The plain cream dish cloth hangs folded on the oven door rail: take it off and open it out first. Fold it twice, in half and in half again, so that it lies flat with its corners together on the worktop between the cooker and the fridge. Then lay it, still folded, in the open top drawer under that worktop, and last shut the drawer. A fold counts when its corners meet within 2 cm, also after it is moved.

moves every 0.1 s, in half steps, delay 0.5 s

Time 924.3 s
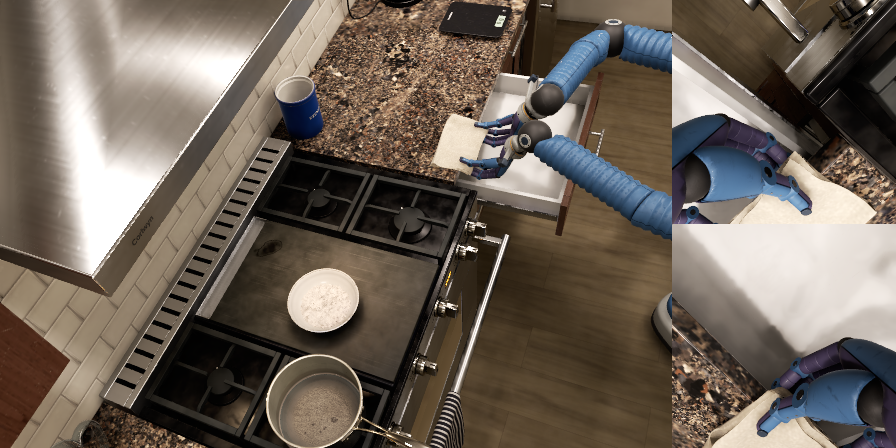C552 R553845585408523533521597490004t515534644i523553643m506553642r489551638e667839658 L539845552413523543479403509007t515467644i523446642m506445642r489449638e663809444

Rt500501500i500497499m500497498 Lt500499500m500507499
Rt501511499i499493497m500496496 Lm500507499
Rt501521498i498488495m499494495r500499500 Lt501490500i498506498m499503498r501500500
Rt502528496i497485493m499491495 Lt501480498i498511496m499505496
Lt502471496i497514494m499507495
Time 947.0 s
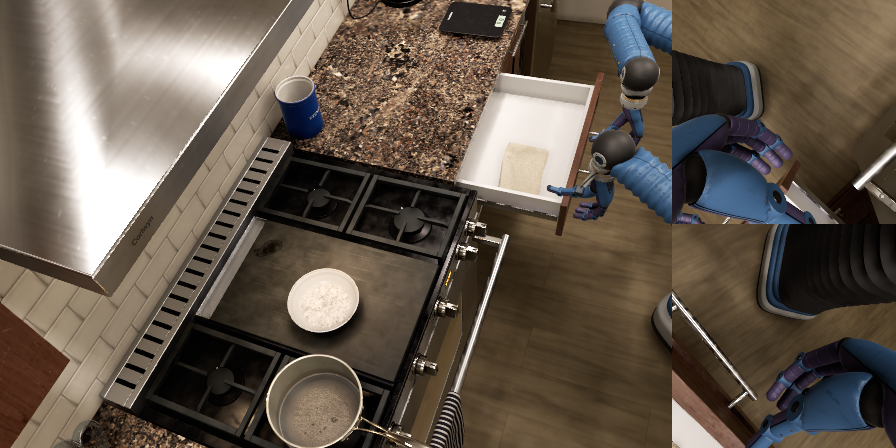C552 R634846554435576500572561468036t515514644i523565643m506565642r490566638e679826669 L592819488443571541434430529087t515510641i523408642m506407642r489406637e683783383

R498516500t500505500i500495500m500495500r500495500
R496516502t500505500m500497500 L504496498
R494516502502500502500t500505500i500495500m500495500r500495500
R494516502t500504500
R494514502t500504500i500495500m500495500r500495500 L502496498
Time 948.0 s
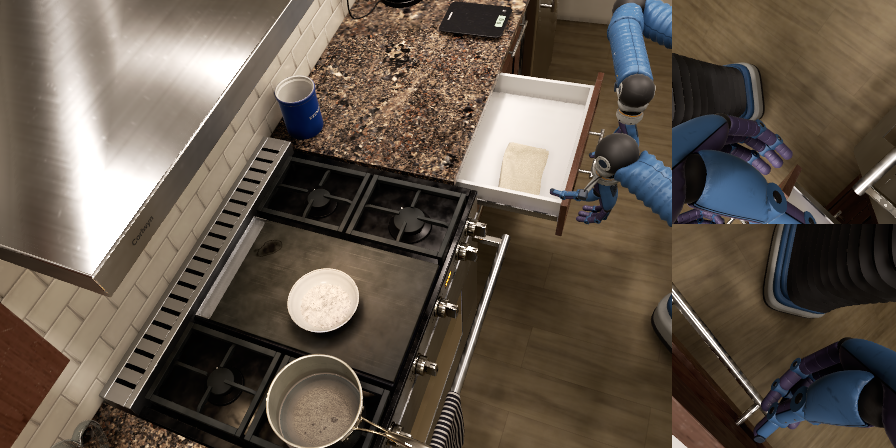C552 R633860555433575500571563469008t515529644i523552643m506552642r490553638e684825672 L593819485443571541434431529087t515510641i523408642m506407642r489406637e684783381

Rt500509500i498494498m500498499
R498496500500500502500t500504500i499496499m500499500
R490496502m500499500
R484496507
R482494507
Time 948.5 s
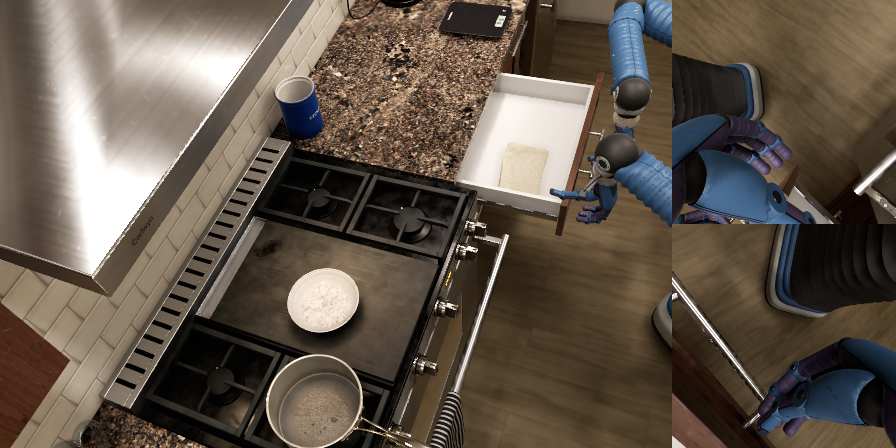C552 R631863556433575500571563469000t515536643i523546642m506546642r490546638e685824673 L593819485443571541434431529087t515510641i523408642m506407642r489406637e684783381

R480494509502500502500
R476496509
R469498513502502504500t501509499i498494497m500496499
R463498516502502506500t502519497i497489494m500494497
R459498518504500508500t502525496i496486493m500492496
R459498518504500508500t502516497i498490495m500494497
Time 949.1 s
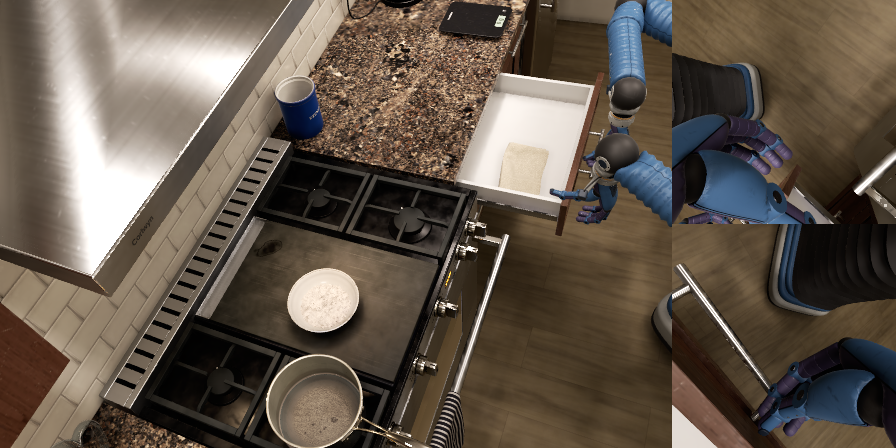C552 R629863557433574500570564469000t515535644i523545643m506546642r490546638e686824673 L593819485443571541434431529087t515510641i523408642m506407642r489406637e684783381

R455500518504502508500t501505499i499495498m499496499
R449500522504502508500t501499499i500498499m499498499
R443500525506502510500t501496500i500500501m499499500
R439500527507502512500t501497500i500499500
R437498527507502514500t501499500
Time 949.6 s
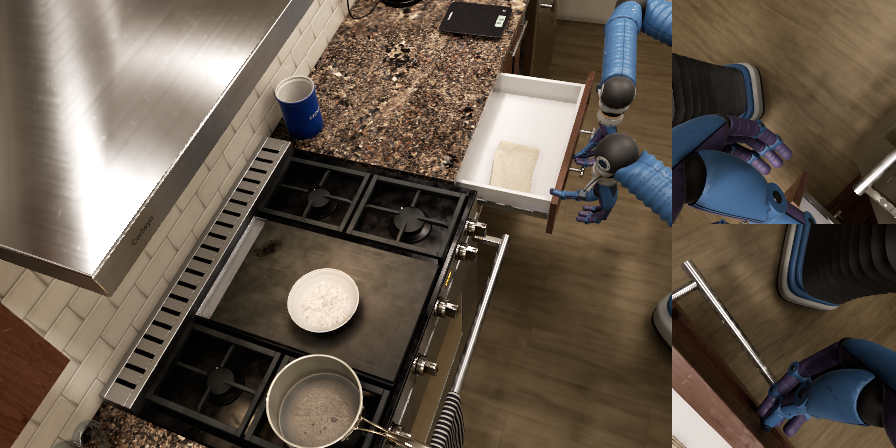C552 R621862560431572502568567470000t514540643i523546642m506546642r490546638e686824673 L593819485443571541434431529087t515510641i523408642m506407642r489406637e684783381

R437498529509502514500t501499499
R437498529509502514500t501498500
R439498527509502514500t501496499i499499499
R439498527507502514500
R441498527507502512500
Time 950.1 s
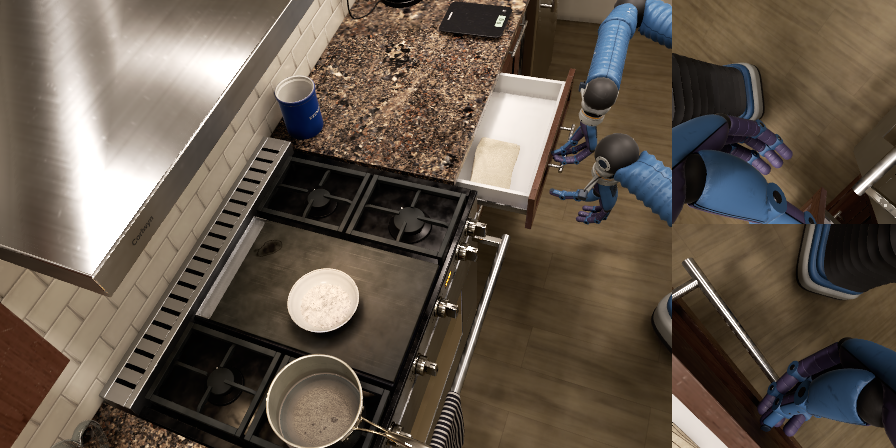C552 R605863567425566506562573472000t515539643i524547644m505547643r490546638e685825672 L593819485443571541434431529087t515510641i523408642m506407642r489406637e684783381

R441500527507502512500
R443498525507502512500
R447498524507502512500e490510492
R449498522505502512500
R447498524505502512500
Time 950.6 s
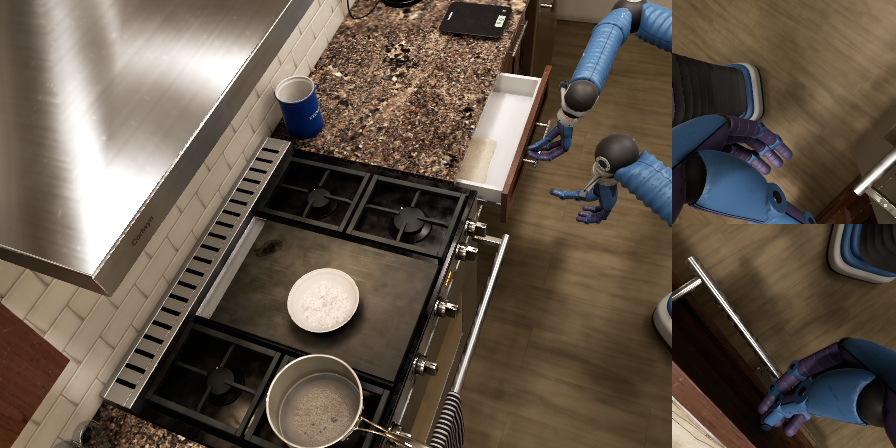C552 R590863574419557511554581477000t515540643i524548644m505548643r490546638e683828671 L593819485443571541434431529087t515510641i523408642m506407642r489406637e684783381

R447498524504502510500i500497499
R449498522506502510500
R455498520504500510500
R463498516502500508500
R473496513
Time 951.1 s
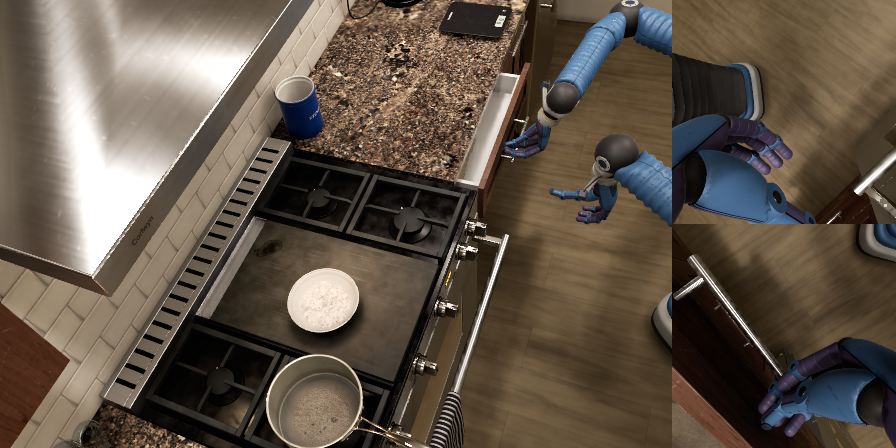C552 R573863581413547515544588480000t515541642i524549644m505548643r490546638e680831669 L593819485443571541434431529087t515510641i523408642m506407642r489406637e684783381

R480496509502500502500
R482496507502500502500
R482496507
R482496509500500502500
R482496509
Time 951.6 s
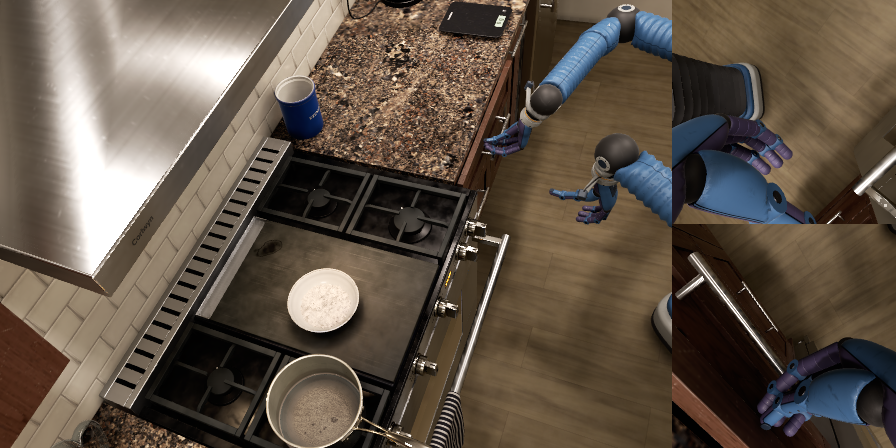C552 R559864587410539518537592483000t516541643i525548643m505548643r490546638e678834667 L593819485443571541434431529087t515510641i523408642m506407642r489406637e684783381

R482496507500500502500
R484496507
R492496502502500502500
hold
hold
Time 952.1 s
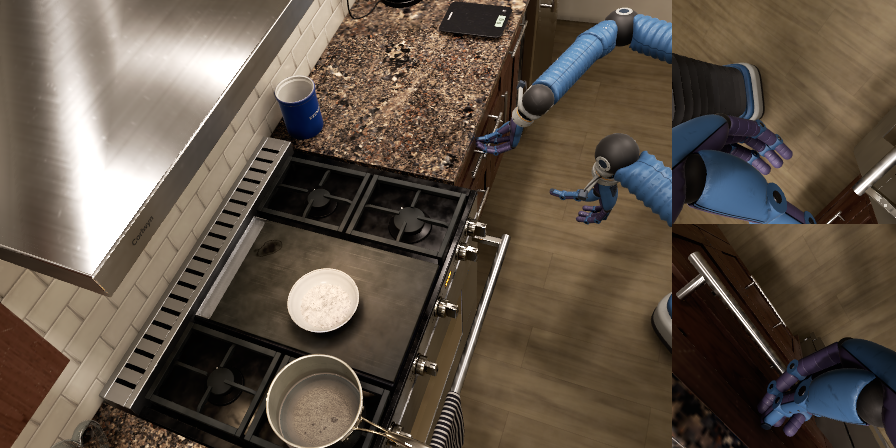C552 R554864589409538518535592484000t515541643i525548643m505548643r490546638e676836666 L593819485443571541434431529087t515510641i523408642m506407642r489406637e684783381

hold
hold
hold
R502496500
hold
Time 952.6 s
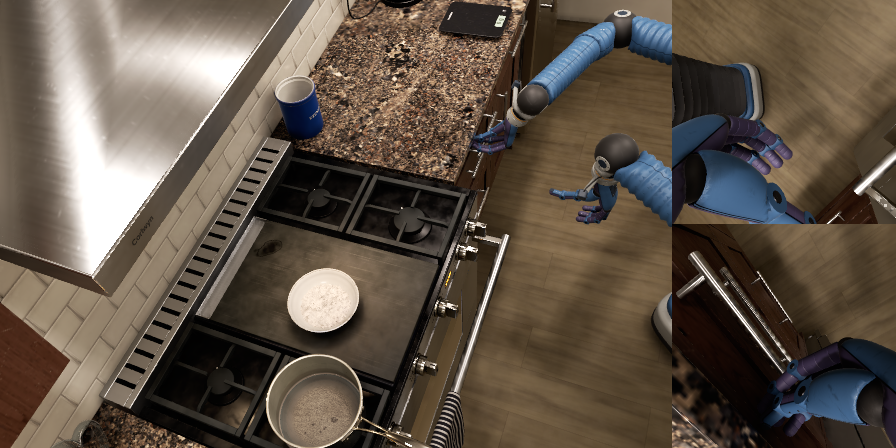C552 R550864591409536519534593485000t516540643i525548643m505547643r490546638e675837665 L593819485443571541434431529087t515510641i523408642m506407642r489406637e684783381

Rm501498499
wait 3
R498494500
R492494502
R490496504
R490496504
R492494504
R492494504
hold
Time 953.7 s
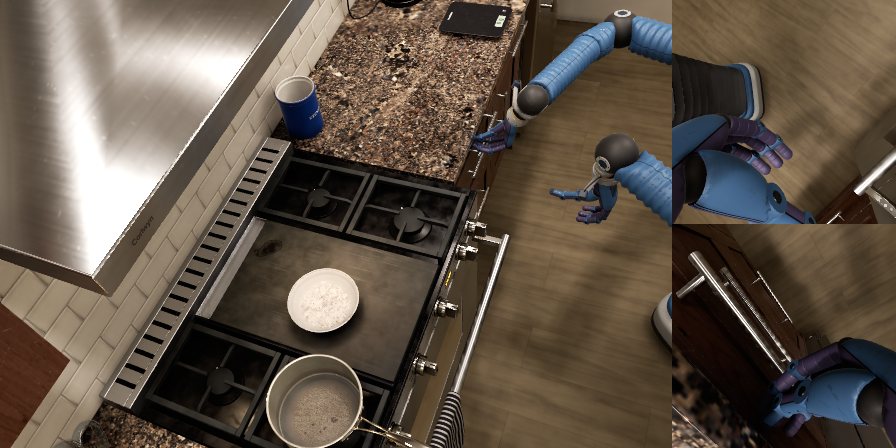C552 R550864591409536519534593485000t516540643i525548643m506547643r490546638e675837665 L593819485443571541434431529087t515510641i523408642m506407642r489406637e684783380

hold
hold
R498496500
R496496502
hold
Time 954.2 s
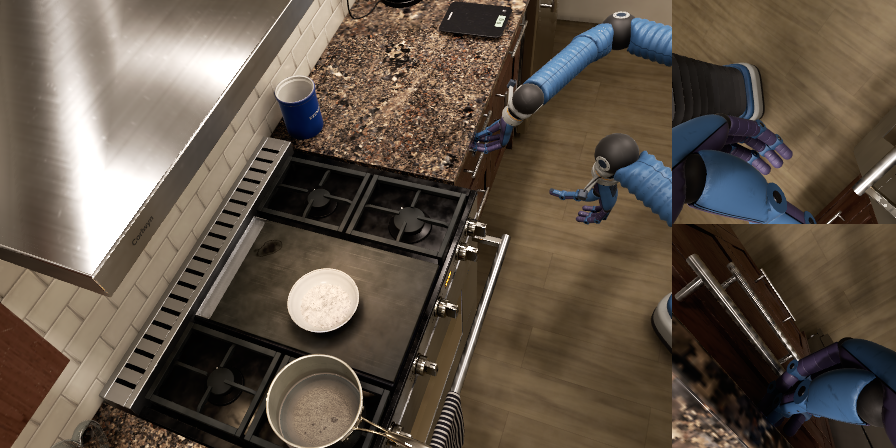C552 R547864593409536519534593485000t516540643i525548643m506547643r490546638e674837664 L593819485443571541434431529087t515510641i523408642m506407642r489406637e684783380

R498496500
hold
hold
Ri499498499
hold
hold
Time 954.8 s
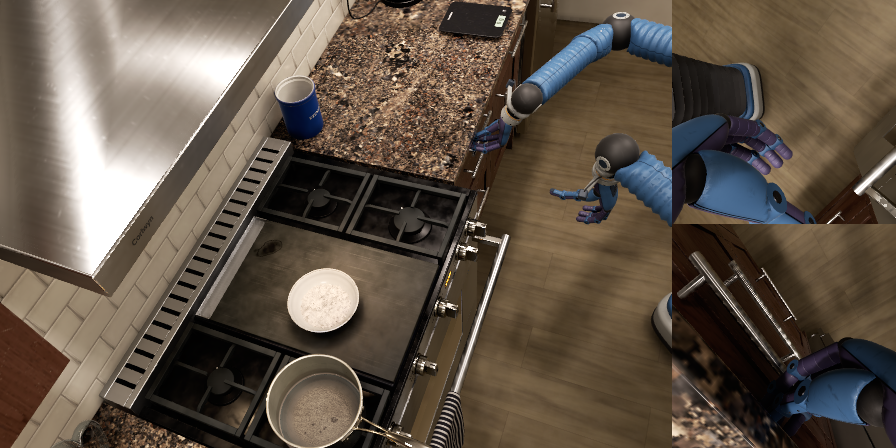C552 R547864593409536519534593485000t516541643i525548643m506547643r490546638e674838664 L593819485443571541434430529087t515510641i523408642m506407642r489406637e684783380

hold
Rm499499499
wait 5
Rm501498499
hold
Ri500498500
hold
hold
Ri499498499
R502496500
R518494493t499496500i498497499
R533490484498500498500i498497499
R543488480t499499499m500498499
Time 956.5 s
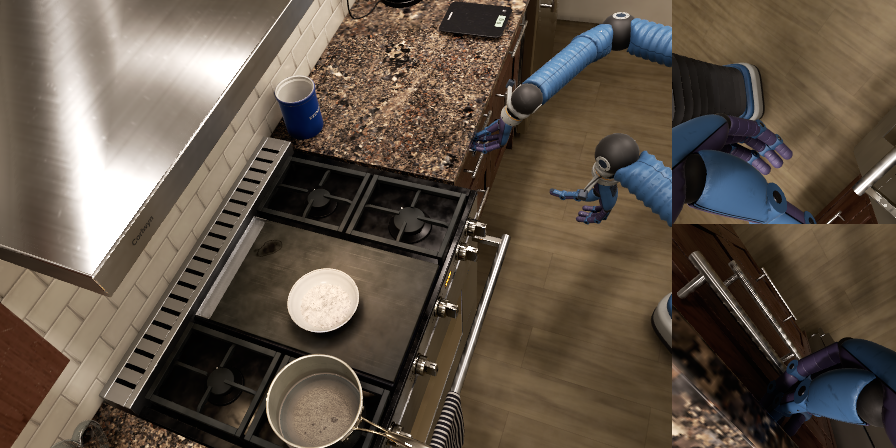C552 R547863593409536519534593485000t516541643i526549644m506547643r490546638e674838664 L593819485443571541434431529087t515510641i523408642m506407642r489406637e684783381

R547488482500500498500t500503500i498496498m500497499
R549484480498500496500t499500500i499498498m500499499r500502500
R551478478498500494500r500501500
R555470476498500492500t500495500i500502499m500503499r500504500
R557464475496500490500t500498500i499500499m500501499r500501500
R555466478496500490500t500494501i500503500m500504500r500504500
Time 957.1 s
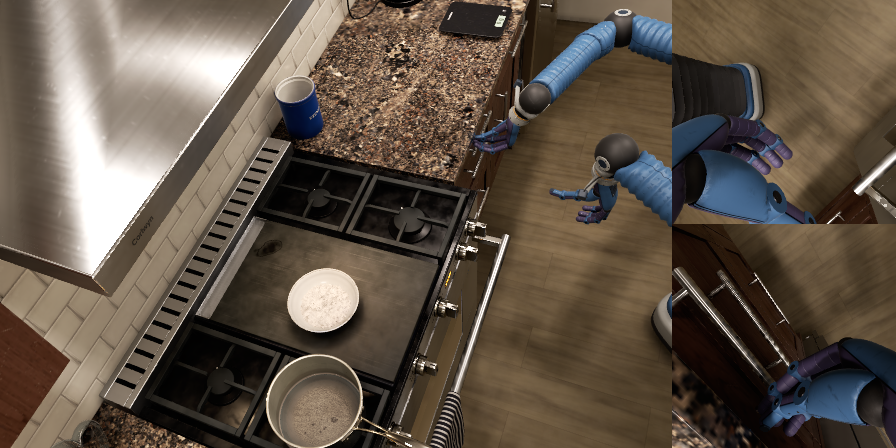C552 R553863590409537518535592485000t516539643i524548644m506547643r490546638e676836665 L593819485443571541434431529087t515510641i523408642m506407642r489406637e684783380

R549470480496500492500t500497500i499500500m500501500r500501500
R541474484498500494500t500495500i500503500m500504500r500504500
R535476486498500494500t500498500i500501500m500501500r500502500
R534478488498500494500t500494500i500505500m500504500r500505500
R536478488498500494500t500497500i500501500m500501500r500501500
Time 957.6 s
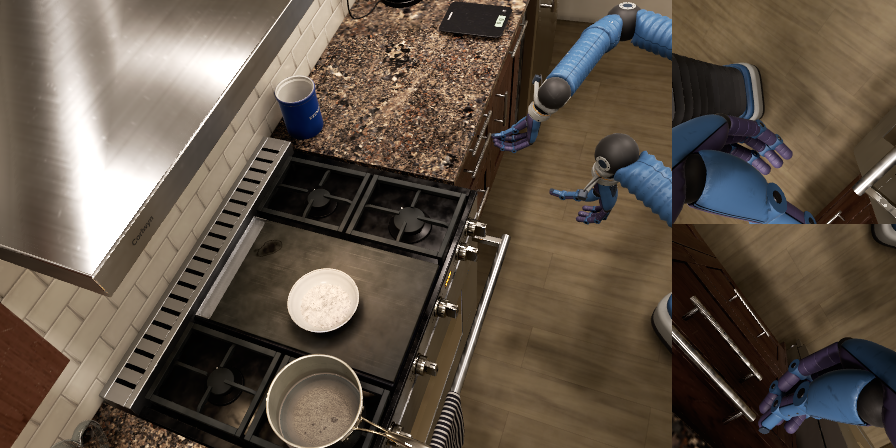C552 R568857584412544517541589482000t515537643i523549642m506548642r490549638e678832668 L593819485443571541434431529087t515510641i523408642m506407642r489406637e684783380

R536480488498500496500t500495500i500504500m500504500r500503500
R536480488498500496500t499497500i500501500m500501500r500501500
R536480488498500494500t499494500i500504500m500504500r500504500
R534478488498500494500t500498500i500501500m500501500r500501500
R533478486498500494500t500495500i500504500m500504500r500504500
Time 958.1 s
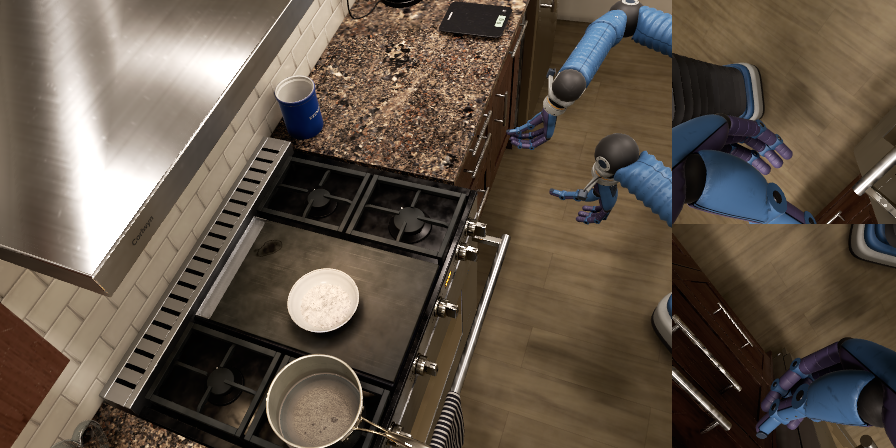C552 R578852580415549516546586480006t515532644i523553642m506553642r490554638e679830669 L593819485443571541434431529087t515510641i523408642m506407642r489406637e684783381

R533478486498500494500t500498500i500501500m500501500r500501500
R536480488498500496500t500494500i500504500m500504500r500505500
R534482490498500496500t500492500i500507500m500507500r500507500
R520488493t500489500i500510500m500510500r500510500
Rt500489500i500511500m500511500r500510500
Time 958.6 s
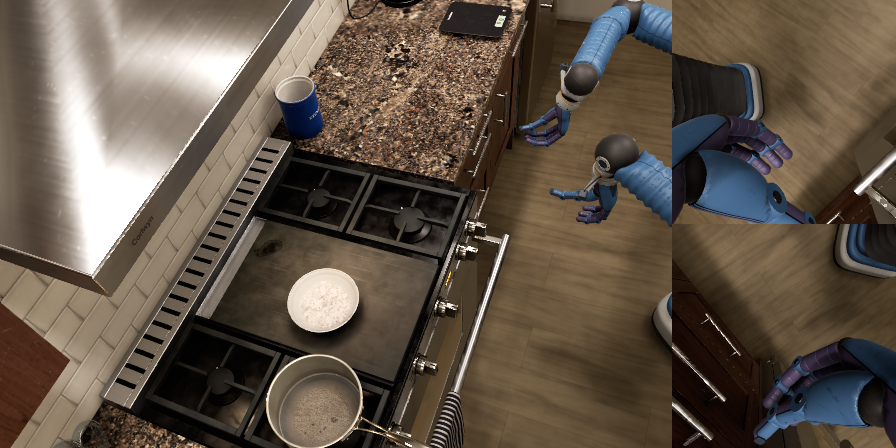C552 R587847577417554515550584478014t515528644i523556642m506556642r490557638e680827670 L593819485443571541434431529087t515510641i523408642m506407642r489406637e684783381

Rt500489499i500511500m500511500r500510500
R502494500t500489499i500510500m500510500r500510500
Rt500491499i500508500m500508500r500508500
hold
hold
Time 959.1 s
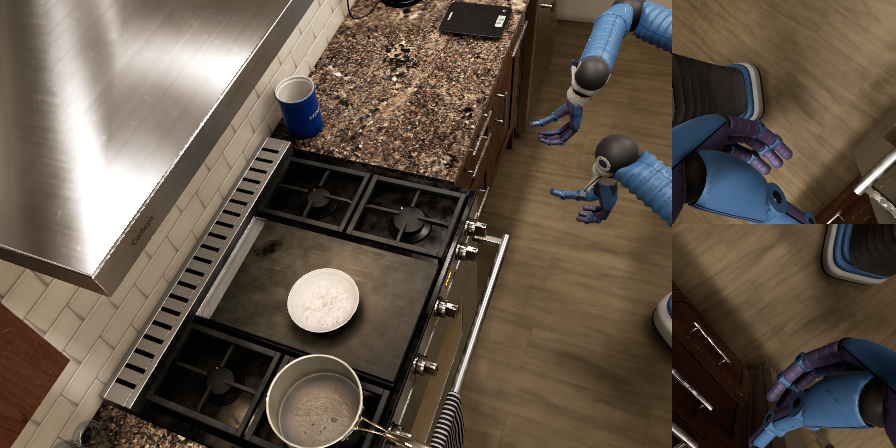C552 R594844575419557514553581476035t515517644i523566642m506567642r490567638e681826670 L593819485443571541434430529087t515510641i523408642m506407642r489406637e684783381

hold
hold
hold
hold
hold
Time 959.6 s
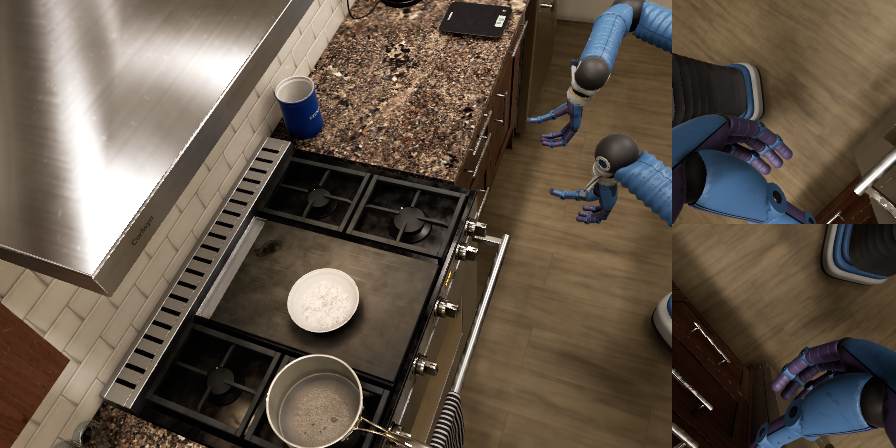C552 R594844575419557514553581476061t515503643i523580642m506580642r490580638e681826670 L593819485443571541434431529087t515510641i523408642m506407642r489406637e684783381

hold
hold
hold
hold
hold
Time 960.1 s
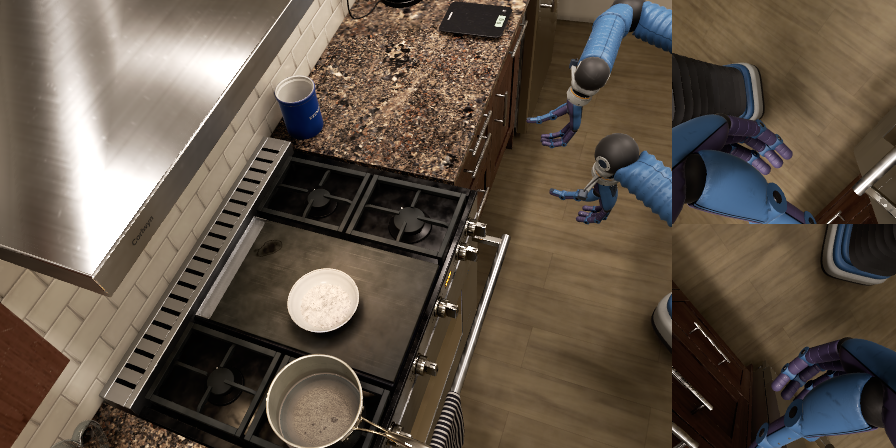C552 R594844575419557514553581476062t515503643i523580642m506580642r490580638e681826670 L593819485443571541434431529087t515510641i523408642m506407642r489406637e684783381

hold
hold
hold
hold
hold
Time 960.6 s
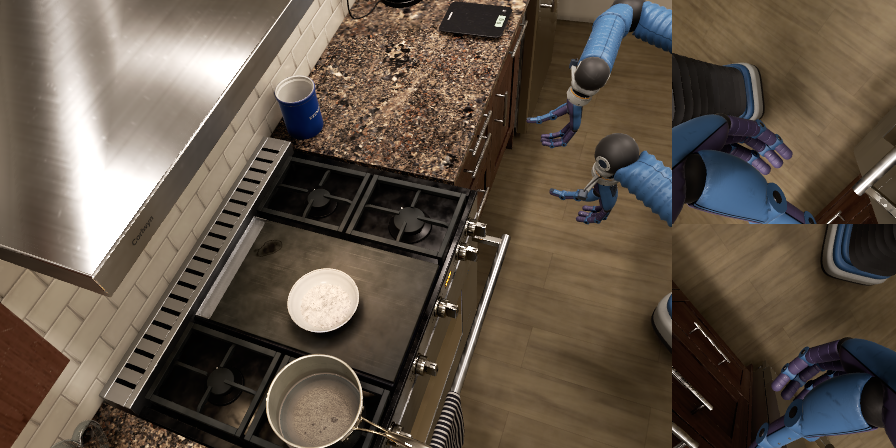C552 R594844575419557514553581476062t515503643i523580642m506580642r490580638e681826670 L593819485443571541434431529087t515510641i523408642m506407642r489406637e684783381

done
